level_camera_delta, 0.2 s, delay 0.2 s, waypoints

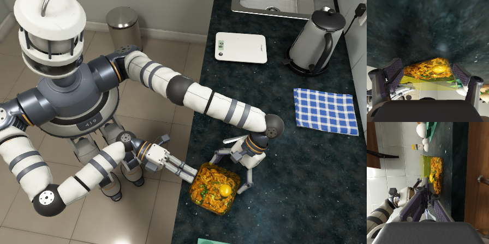R 24 815 291, 89 14 -44, -13 99 6, 0. L 144 837 296, -44 84 -32, 60 1 -80, 111. Camera 1766, 0 86 51, 100 0 0

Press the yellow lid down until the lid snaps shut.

R504500498500500500500 L499500500500500500499
